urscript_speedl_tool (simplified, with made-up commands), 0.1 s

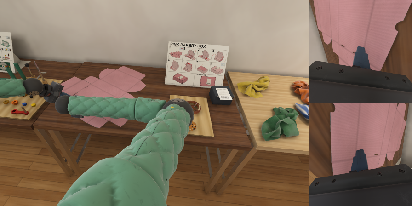R -359 684 681, 10 74 66, 11 -67 73, 0. L -504 684 777, 42 74 52, -46 67 -58, 0. Base. Camera 1528, 2 68 73, 100 -3 0

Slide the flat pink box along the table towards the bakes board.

right: speedl(in_tool([0.002, -0.008, 0.008, 0.00, 0.00, 0.00]), a=5)
right: rq_move(255)
left: speedl(in_tool([0.002, 0.009, 0.008, 0.00, 0.00, 0.00]), a=5)
left: rq_move(255)
set_base([0.000, 0.000, 0.00])
